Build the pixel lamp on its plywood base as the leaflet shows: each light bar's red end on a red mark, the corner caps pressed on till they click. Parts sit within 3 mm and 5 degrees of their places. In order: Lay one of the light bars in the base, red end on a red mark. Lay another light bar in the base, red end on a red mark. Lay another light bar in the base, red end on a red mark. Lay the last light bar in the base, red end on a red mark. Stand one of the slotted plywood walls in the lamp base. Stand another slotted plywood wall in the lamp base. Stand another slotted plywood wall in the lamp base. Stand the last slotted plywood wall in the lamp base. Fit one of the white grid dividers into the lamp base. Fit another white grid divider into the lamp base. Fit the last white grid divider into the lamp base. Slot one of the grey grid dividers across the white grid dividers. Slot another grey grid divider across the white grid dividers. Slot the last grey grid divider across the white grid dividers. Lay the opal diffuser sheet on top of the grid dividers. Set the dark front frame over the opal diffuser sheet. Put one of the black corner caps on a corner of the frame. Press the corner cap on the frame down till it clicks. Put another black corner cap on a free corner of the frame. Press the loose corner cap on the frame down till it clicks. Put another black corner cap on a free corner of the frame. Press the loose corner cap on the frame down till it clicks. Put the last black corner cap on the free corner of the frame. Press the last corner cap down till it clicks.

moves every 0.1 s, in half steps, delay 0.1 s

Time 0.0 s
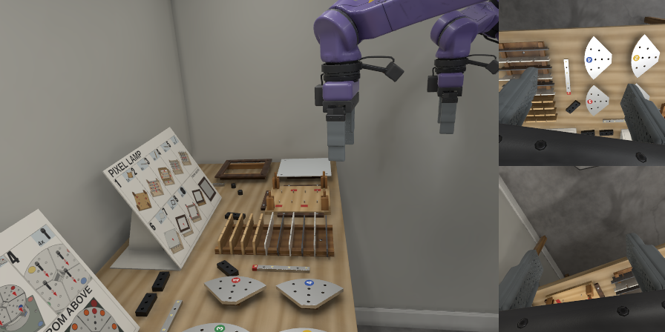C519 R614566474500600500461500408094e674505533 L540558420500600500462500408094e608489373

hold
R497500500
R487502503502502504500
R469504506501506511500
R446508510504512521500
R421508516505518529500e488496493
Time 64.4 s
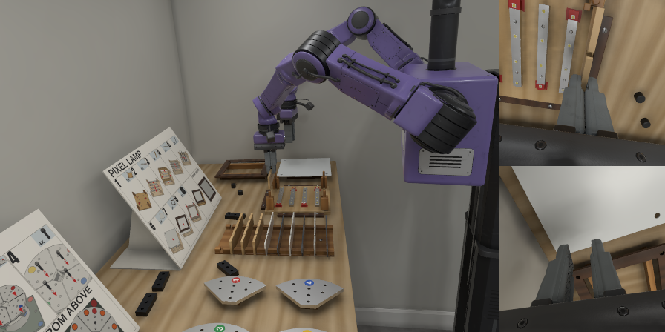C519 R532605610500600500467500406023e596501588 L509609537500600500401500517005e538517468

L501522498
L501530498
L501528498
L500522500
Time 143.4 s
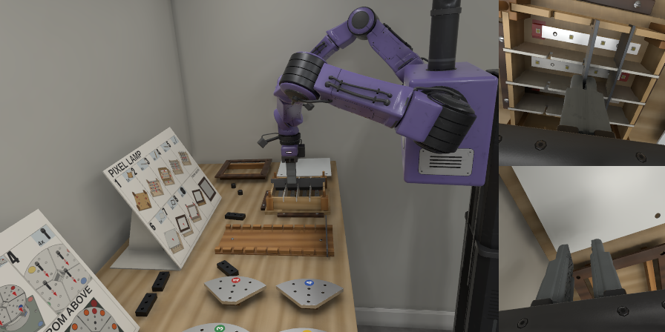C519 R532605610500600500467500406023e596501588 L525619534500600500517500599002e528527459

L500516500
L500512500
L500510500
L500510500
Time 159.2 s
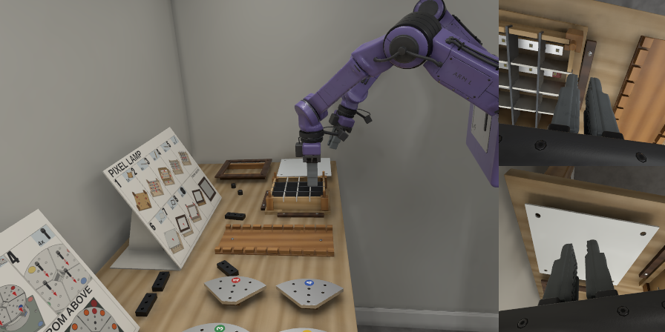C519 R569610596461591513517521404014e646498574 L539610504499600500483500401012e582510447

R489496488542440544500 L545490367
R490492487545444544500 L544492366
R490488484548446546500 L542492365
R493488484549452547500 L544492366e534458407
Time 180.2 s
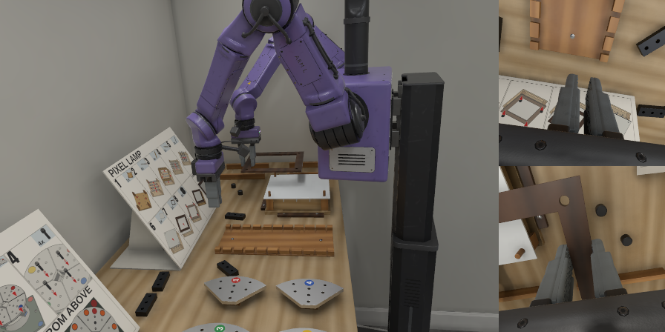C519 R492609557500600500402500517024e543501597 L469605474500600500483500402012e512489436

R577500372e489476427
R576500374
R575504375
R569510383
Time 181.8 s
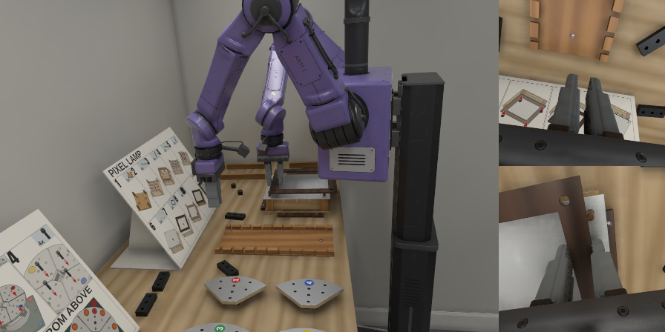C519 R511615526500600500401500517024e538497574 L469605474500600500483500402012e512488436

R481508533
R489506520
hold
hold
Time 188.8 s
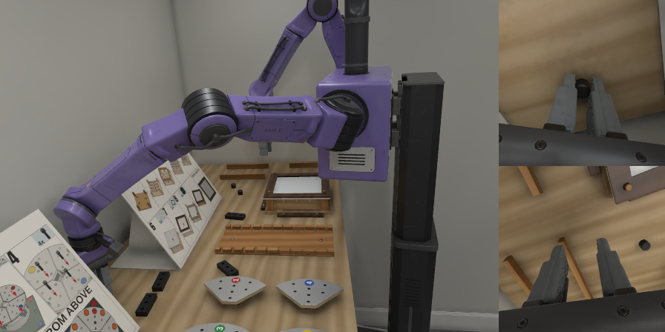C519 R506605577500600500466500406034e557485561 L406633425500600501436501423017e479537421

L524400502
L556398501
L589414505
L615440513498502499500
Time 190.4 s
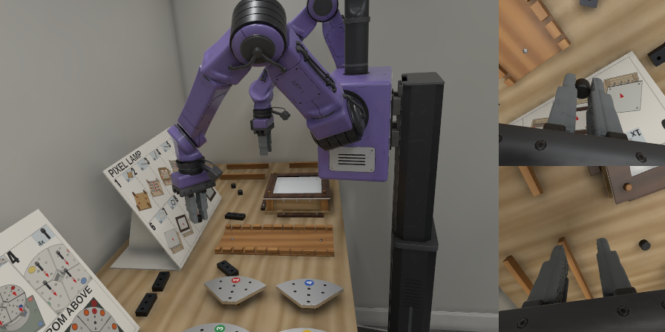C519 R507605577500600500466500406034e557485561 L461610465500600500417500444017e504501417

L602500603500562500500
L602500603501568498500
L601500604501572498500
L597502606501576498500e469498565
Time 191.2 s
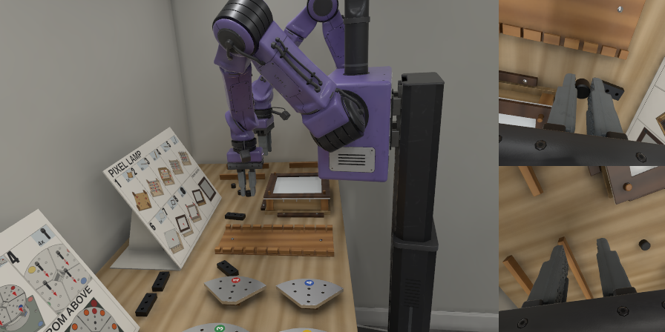C519 R507605577500600500466500406034e557485561 L492610499499600499402500520017e498498436

L581508604501582498500
L562520579503562497500
L539532550503540497500
L518528525
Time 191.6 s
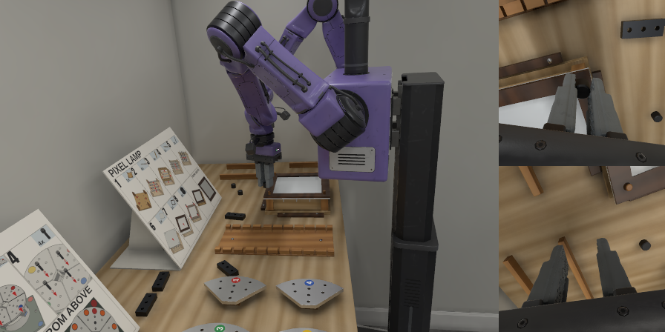C519 R507605577500600500466500406034e557485561 L504612515500600499419500559017e493500453

L508518509503508500500
hold
hold
hold
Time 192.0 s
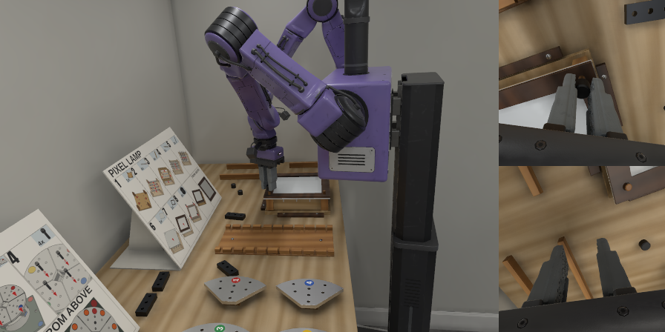C519 R506605577500600500466500406034e557485561 L506615517500600500423500564017e491502457

hold
L497502500
L498506499
L498508499
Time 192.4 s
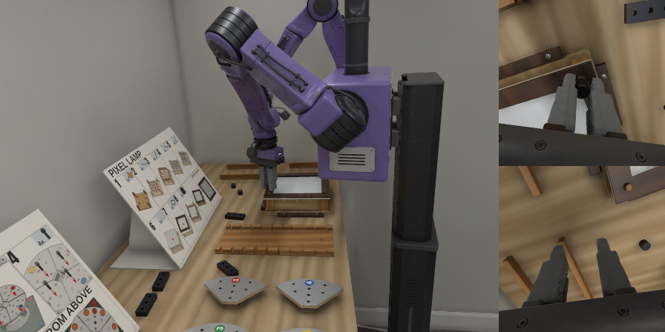C519 R507605577500600500466500406034e557485561 L506615517500600500423500564017e491502457

L500508500
L500508500498500499500
L500508500
L500512500
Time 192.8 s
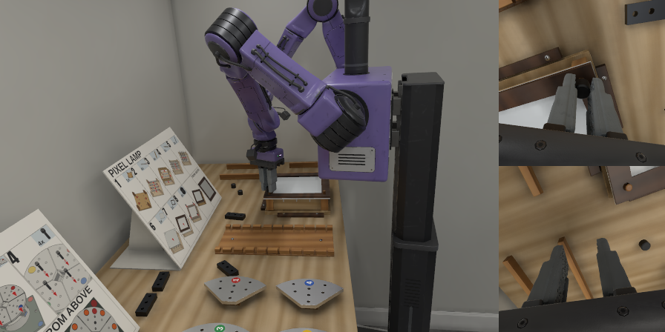C519 R507605577500600500466500406034e557485561 L506616517500600500423500564017e491502458

L500514500
L500512500
L500508500
hold
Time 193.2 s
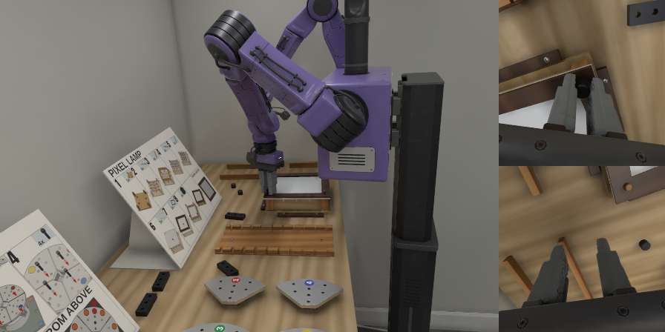C519 R507605577500600500466500406034e557485561 L506618517501600500423501564017e490503460

hold
hold
L500502500500500500510
L500498500500500500509
L500492500
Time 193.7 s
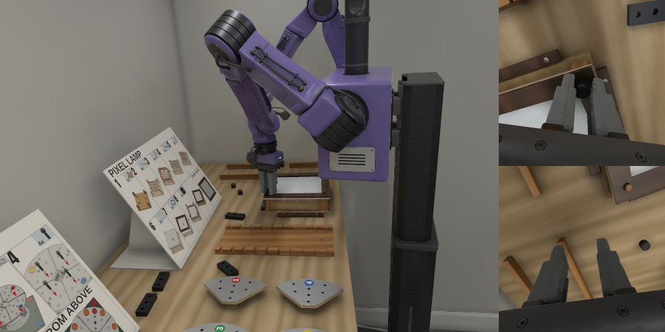C519 R507605577500600500466500406034e557485561 L506618516501600500423501564027e490503460

L502482501
L502478501502500501500
L502478501
hold
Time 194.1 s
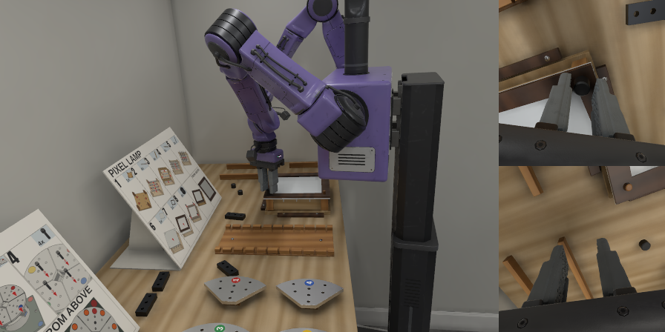C519 R507605577500600500466500406034e557485561 L506616517500600500423500564026e491502459

hold
L500498500
hold
L500500500500500500474
hold
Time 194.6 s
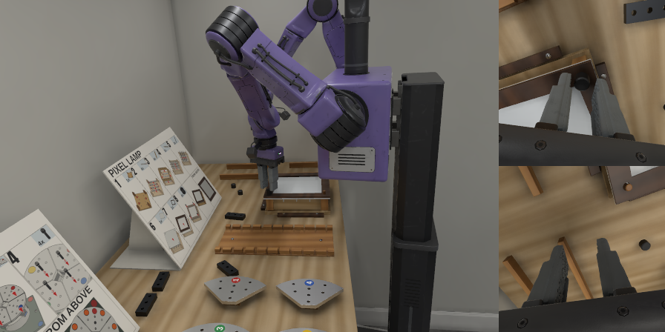C519 R507605577500600500466500406034e557485561 L506614517500600500423500564026e492501457

hold
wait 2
L500502500
L500508500
L500512500
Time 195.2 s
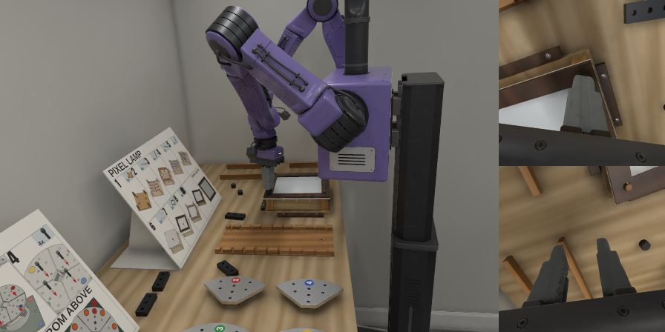C519 R507605577500600500466500406034e557485561 L506615517500600500423500564000e492501457

L500516500e492510509
L500518500
L500522500
L500526500
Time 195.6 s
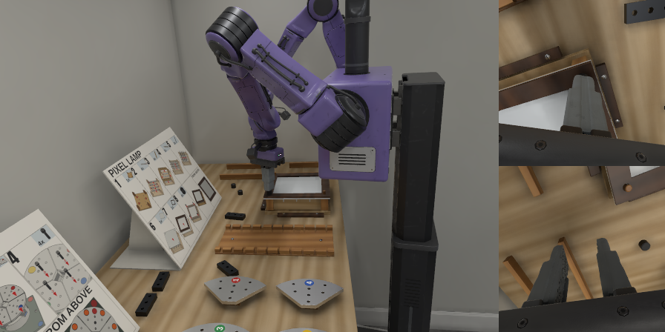C519 R507605577500600500466500406034e557485561 L506615517500600501423499564000e491502458

hold
L499500502500500500510
L499500502500500500505
L499502502
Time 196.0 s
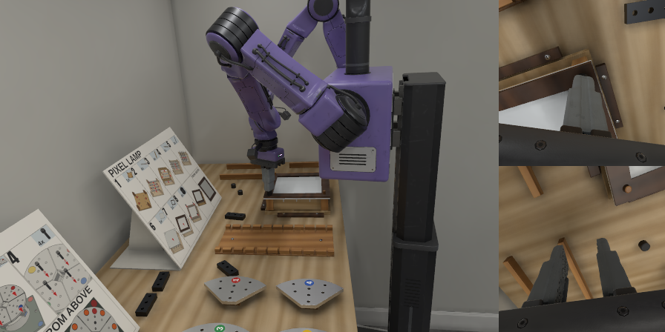C519 R507605577500600500466500406034e557485561 L506616517499600501423499564008e491502458

hold
hold
L501502498
hold
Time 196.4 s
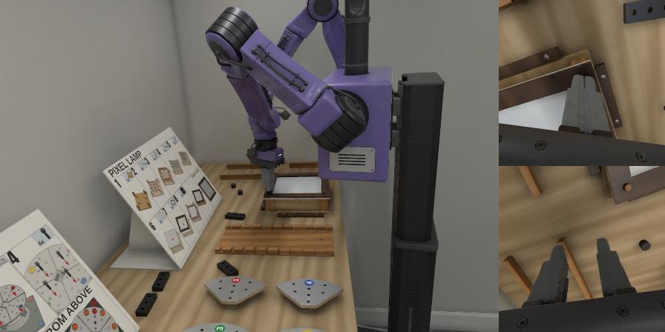C519 R507605577500600500466500406034e557485561 L506616517499600501423499564000e491502458

hold
hold
hold
R486502499500490500500 L498486493
R467506496500480500500 L490472487498500499534
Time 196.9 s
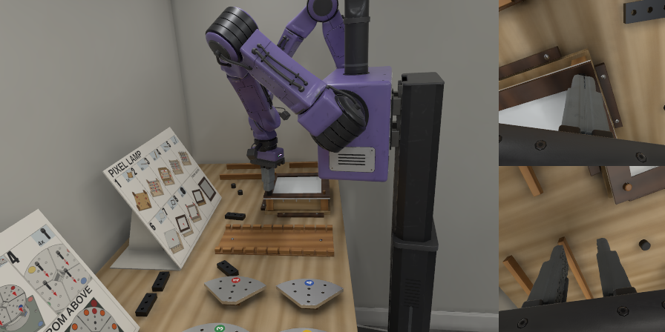C519 R507605577500600500466500406034e557485561 L506616517499600501423499564000e492502458

R439510492500464500500 L466464465
R416514489500450500500 L442468441
R396518488500438500500 L420476420e495514378
R386520488500432500500 L409480409e500524369
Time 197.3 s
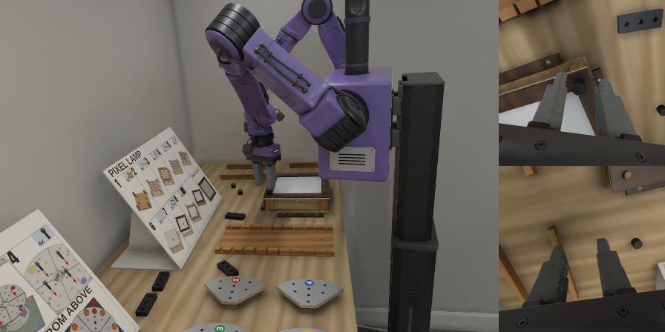C519 R499606577500600500482500402034e552488564 L502611512500600500423500564034e492501449

R386528488500432500500 L404484405e506532369
R396538488499436502500 L406486403
R422554491500450503500 L410486407
R450568495500468503500 L417486415
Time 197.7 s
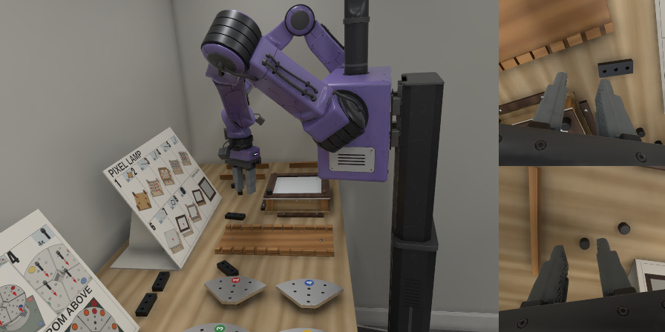C519 R481611574501600500520500402034e539496569 L487608497500600501423500564034e493506428

R474576497500484503500 L431488429
R490574500 L447492447
R497554500 L470496468
hold
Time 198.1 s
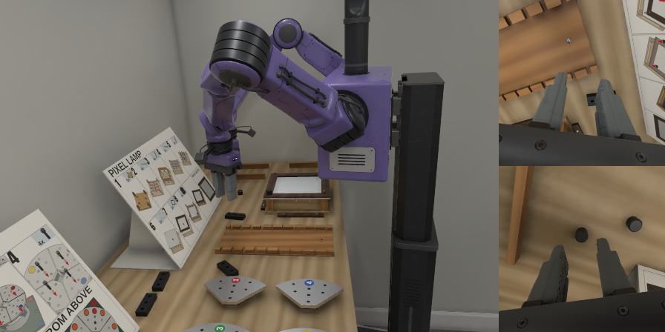C519 R474622573501600500534500406034e530505571 L475606485500600501423500564034e496510414

hold
hold
hold
hold
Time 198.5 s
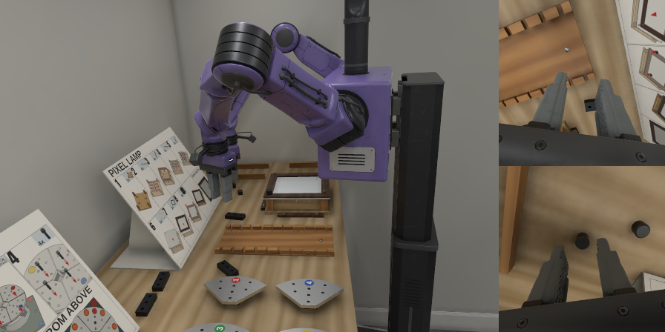C519 R474626574500600500534500406034e528507571 L473606483500600500423500564034e497511413

R500518500
R500536500501500498500
R501548498
R500546500
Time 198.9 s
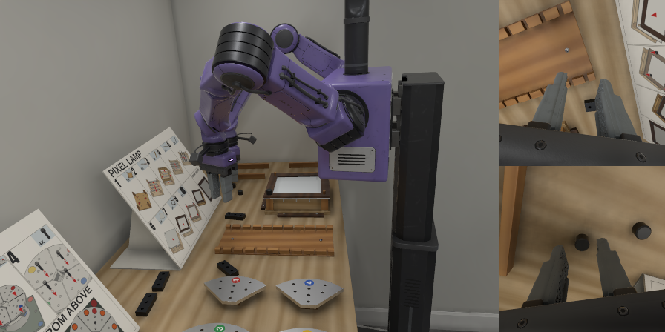C519 R474628574500600500534500406034e527508571 L473606483500600500423500564034e497511413

R500530500
hold
R500504500
hold
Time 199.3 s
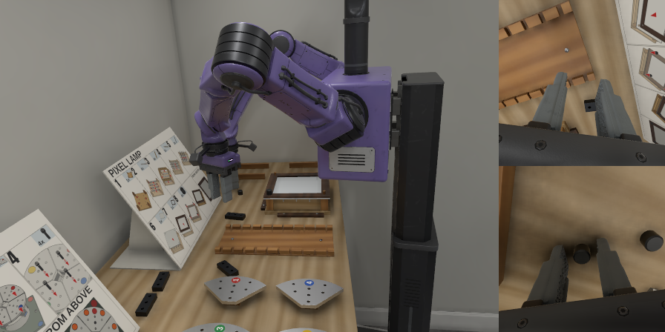C519 R474634574501600500534500406034e524512571 L473606483500600500423500564034e497511413

R500500500500500500466
R500500500
hold
hold
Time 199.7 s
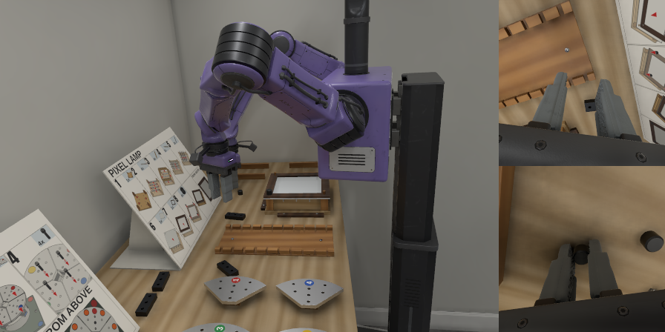C519 R474634574501600500534500406017e524512571 L473606483500600500423500564034e497511413

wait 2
R500478500
R500454500
R500416500
R504392498500494500500
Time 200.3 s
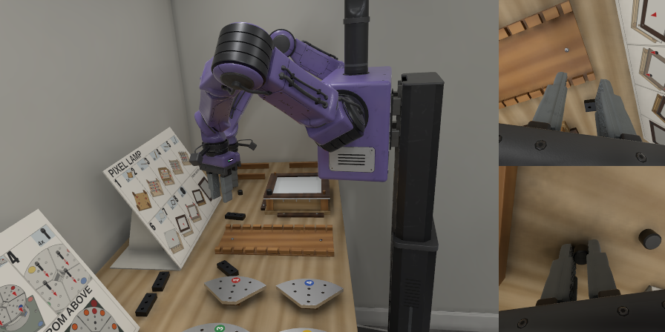C519 R474632574500600500534500406017e526510571 L473606483500600500423500564034e497511413

R523386490500474500500
R546398481498446499500
R572432471498418499500
R587466465498400499500
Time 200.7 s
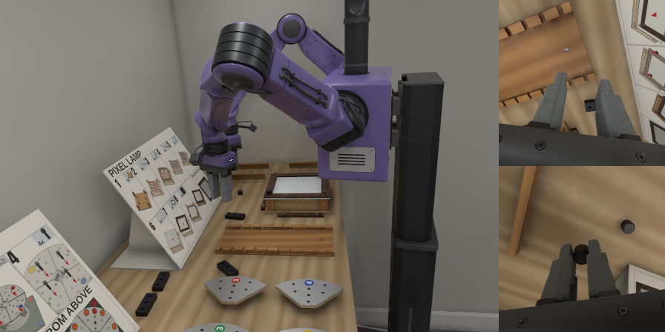C519 R477614572500600501545500411017e535499571 L473606483500600500423500564034e497511413

R597490460500390500500
R598500458500386500500
R598500458500384500500
R598500458500386497500
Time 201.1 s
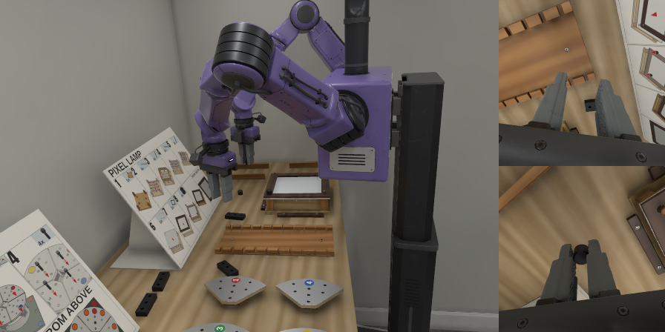C519 R491610566499600500587501451017e546492577 L473606483500600500423500564034e497511413

R597502460500388497500
R590506462500396497500
R568520473498422499500e511496512
R543532481500450500500e490504497
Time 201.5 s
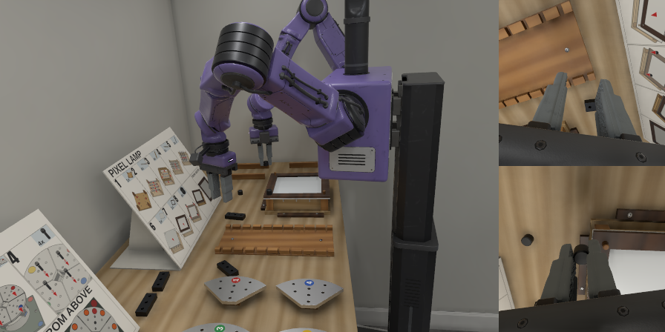C519 R507610560500600500599500513017e553489583 L473606483500600500423500564034e497511413

R520530491e482506491
R507520495500490500500e487506494
Re494502498
hold
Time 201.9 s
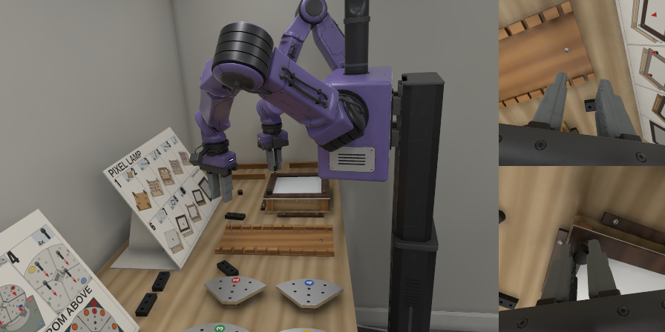C519 R513615557500600500594500535017e551489582 L473606483500600500423500564034e497511413

hold
hold
R500500503500502500500
R500502503
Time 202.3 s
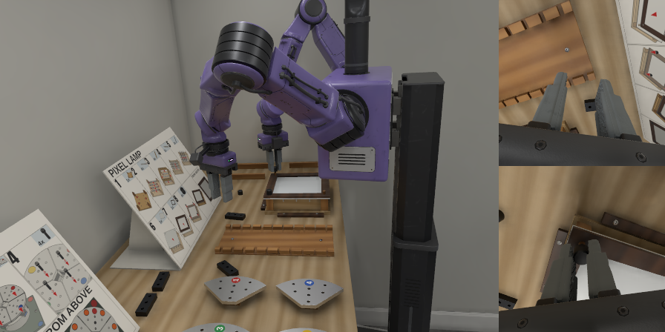C519 R513615557500600500594500535017e551489582 L473606483500600500423500564034e497511413

hold
R502502501
hold
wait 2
R500502500
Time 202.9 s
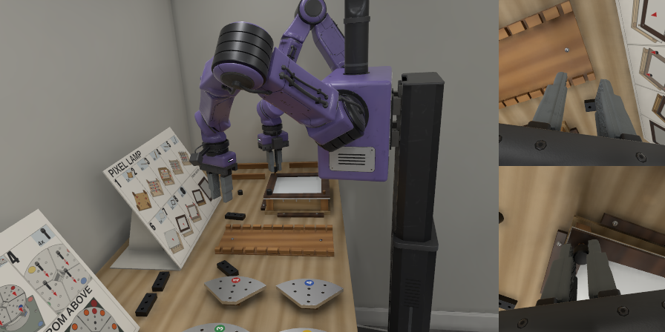C519 R513615558500600500594500534017e551489582 L473606483500600500423500564034e497511413

R500504500
R500506500
R500506500
R500508500
R500510500
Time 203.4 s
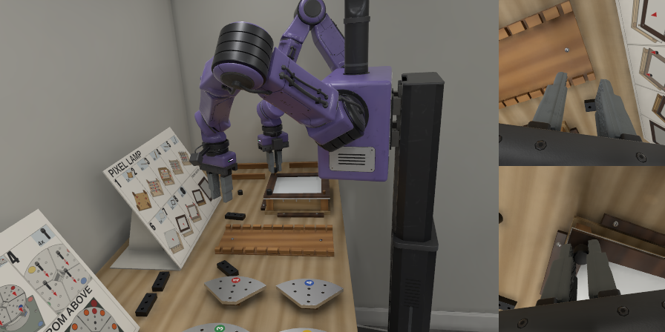C519 R513616558500600500594500534017e550490581 L473606483500600500423500564034e497511413

R500514500
R500512500
R500510500
hold
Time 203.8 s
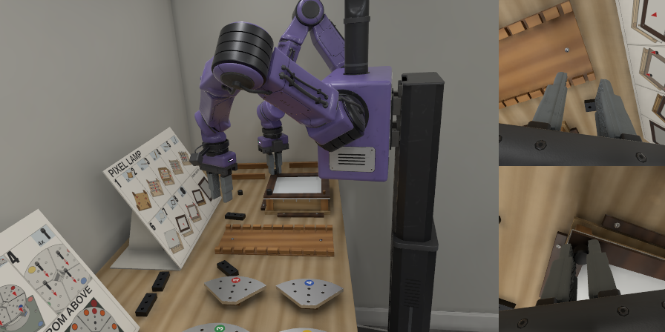C519 R513618558500600500594500534017e549491581 L473606483500600500423500564034e497511413

hold
hold
hold
R502500501500500500510
R502498501500500500509
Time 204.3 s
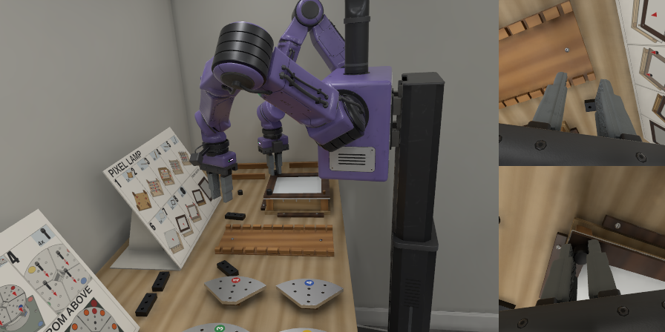C519 R513618558500600500594500534017e548491580 L473606483500600500423500564034e497511413

R502492501
R500482500
R501478498
R501478498
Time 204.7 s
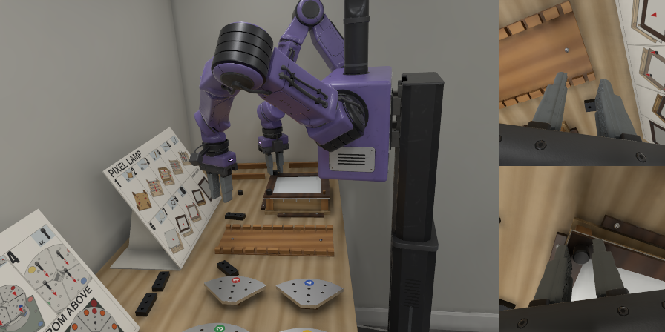C519 R513618558500600500594500534026e549490581 L473606483500600500423500564034e497511413

hold
R500492500499500502500
hold
hold
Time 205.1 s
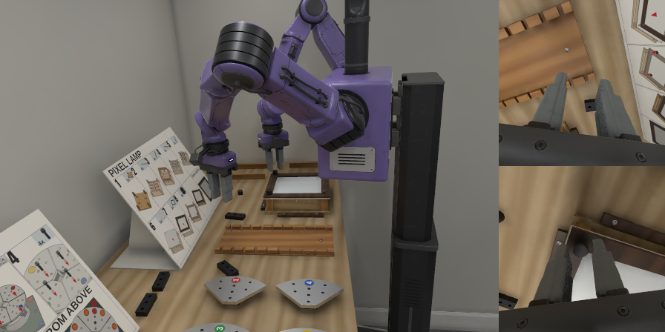C519 R513614558500600500594500534026e552489582 L473606483500600500423500564034e497511413

hold
R500500500500500500474
hold
hold
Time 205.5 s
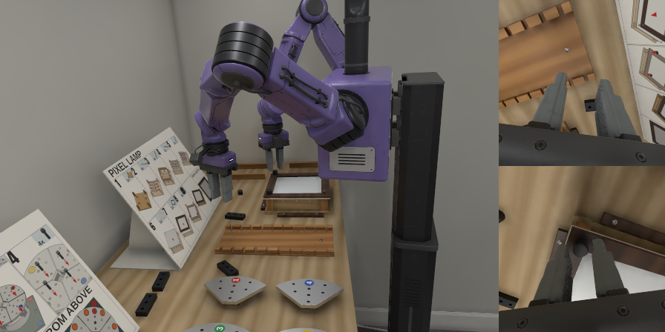C519 R513614558499600500594501534012e552489582 L473606483500600500423500564034e497511413

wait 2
R500502500
R500504500
R500510500
R500514500
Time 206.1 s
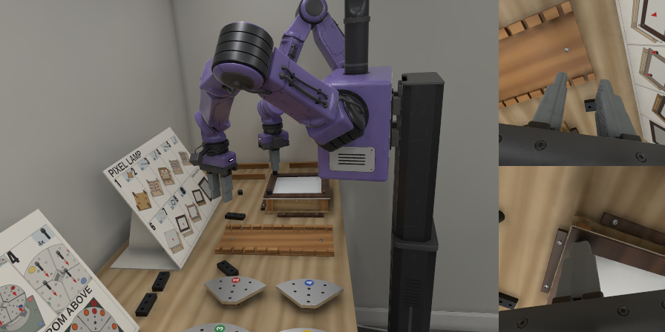C519 R513615558500600500594501534000e552489582 L473606483500600500423500564034e497511413

R500518500
R500520500
R499524502
R499526502
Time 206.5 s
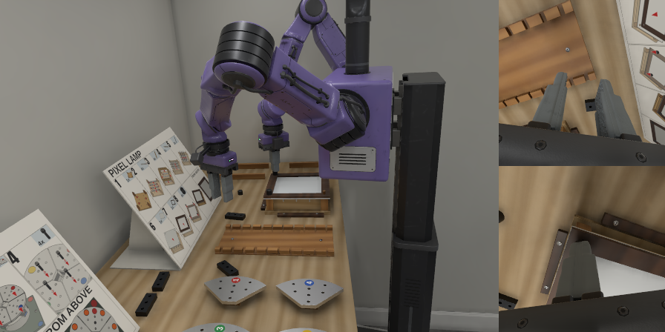C519 R513616558499600500594501534000e551489581 L473605483500600500423500564034e497511413

hold
hold
R496502502500500500510
R496502502500500500505
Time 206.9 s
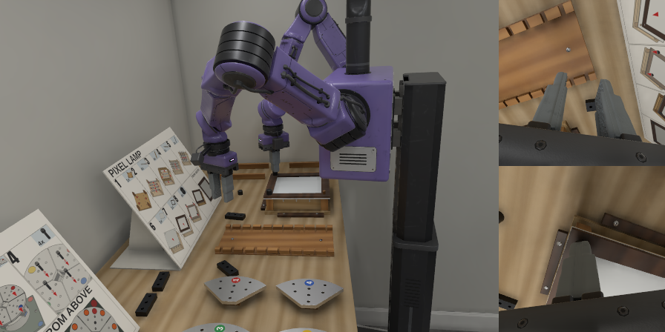C519 R513616558499600500594501534000e551489581 L473605483500600500423500564034e497511413

hold
hold
hold
R502502501
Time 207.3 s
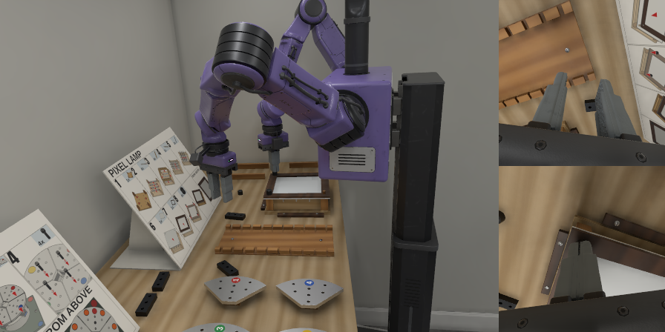C519 R513616558499600500594501535000e551489581 L473606483500600500423500564034e497511413

R502504501498500499500
hold
hold
hold
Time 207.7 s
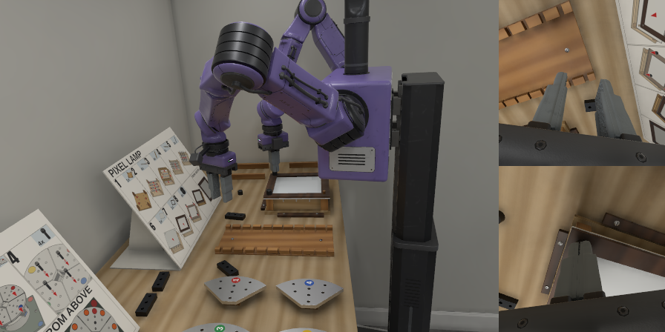C519 R513616558499600499594501535000e551489582 L473606483500600500423500564034e497511413

R495486506500506500500
R483472515499516502534
R451468535495540503500
R422478555493564505500
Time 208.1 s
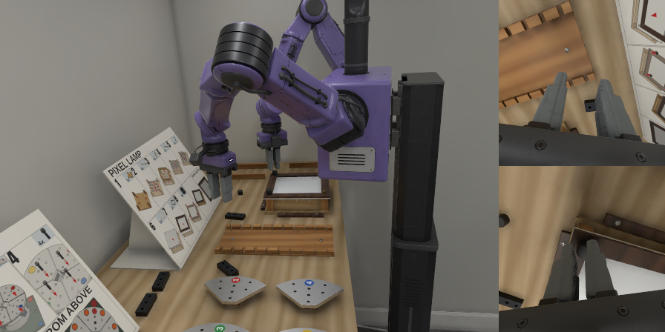C519 R511613559499600499595501530029e552489583 L473606483500600500423500564034e497511413

R395490572491584505500
R384498581489594507500
R377500583490600510500
R378500584490600510500
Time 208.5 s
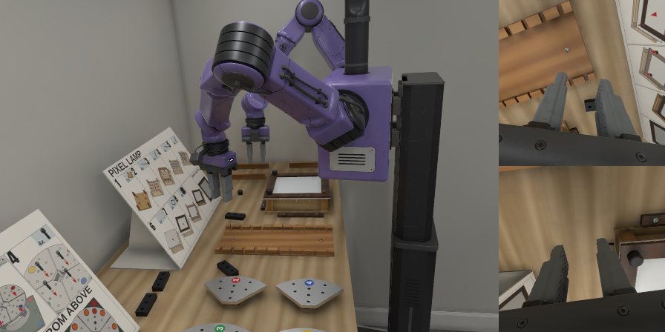C519 R495611570495600495599505484034e551491587 L473606483500600500423500564034e497511413

R377498586490600510500
R378498587490600510500
R377500586490600510500
R377500586490600510500
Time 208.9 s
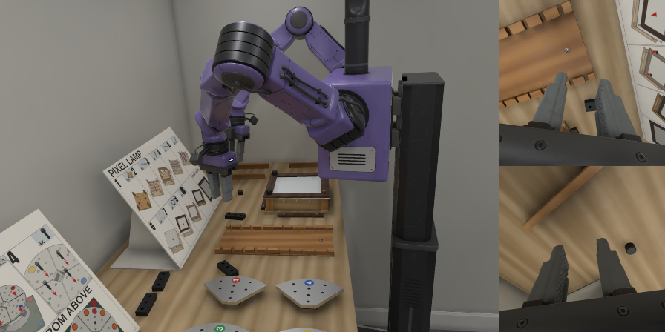C519 R475611584487599494574506433034e543497589 L473605483500600500423500564034e497511413

R377500586491600511500
R377500586491600511500
R380504585491598511500
R384512581490592510500
